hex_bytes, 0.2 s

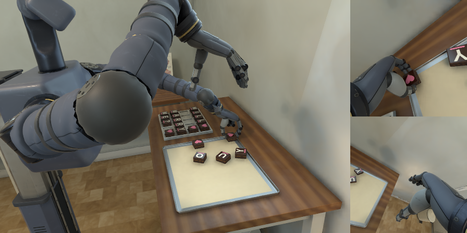R 82 194 606, 0 100 0, 100 0 5, 96, tips 15 -12 123, 21 106 124, 4 106 125, -13 107 122, -28 104 102. L 195 574 1025, 0 100 0, -98 0 -18, 38, tips 15 -20 124, 24 -73 125, 6 -73 125, -10 -41 61, -21 -40 55. Camera 601, -4 41 91, 99 10 0

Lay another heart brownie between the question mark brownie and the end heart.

8008008008008008000008008008008008008008008008008008008008008008007F380A7467FC7FC834C1A800800800800800800800800800800800800800800800
